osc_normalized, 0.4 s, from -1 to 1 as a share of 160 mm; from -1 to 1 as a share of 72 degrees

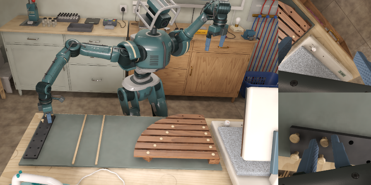R 42 -729 47, 0 0 -100, 97 -23 0, 24. L 414 117 451, 1 0 -100, 0 100 0, 110. Base. Camera 1175 -984 952, -66 52 -55, 59 81 5

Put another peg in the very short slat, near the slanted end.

[0.000, 0.000, 0.000, 0.000, 0.000, 0.000, 1.00, 0.000, 0.000, 0.000, 0.000, 0.000, 0.000, -1.00, 0.000, 0.000, 0.000]
